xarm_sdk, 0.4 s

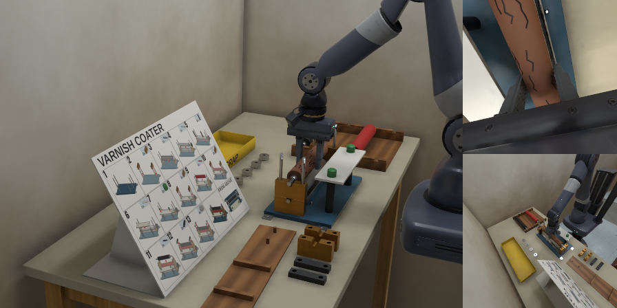R 433 12 90, 0 0 -100, 100 -1 0, 39. Base. Camera 14 1480 705, 37 -85 -37, -92 -40 2
arm.set_servo_cartesian([433.0, 11.8, 89.7, 179.8, -0.2, 89.2])
arm.set_gripper_position(303)
base.move(0.0, 0.0, 0.0)

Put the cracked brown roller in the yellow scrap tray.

arm.set_servo_cartesian([432.8, 11.8, 154.1, 179.5, -0.3, 89.2])
arm.set_gripper_position(0)
base.move(-0.1, 0.2, 0.0)
